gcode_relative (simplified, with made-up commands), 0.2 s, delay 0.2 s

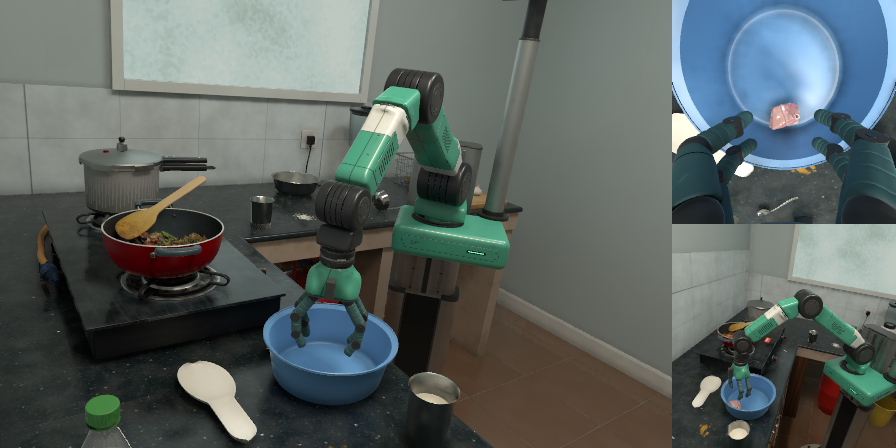R 607 -171 105, 0 0 -100, -5 100 0, 68, tips 18 -42 146, 18 42 146, -18 42 146, -18 -42 146. Camera 1416 -43 590, -94 -16 -31, -20 97 11

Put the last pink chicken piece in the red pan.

G91 G1 X0.4 Y-0.3 Z-26.0 A0.0 B0.0 C0.0 S69.4
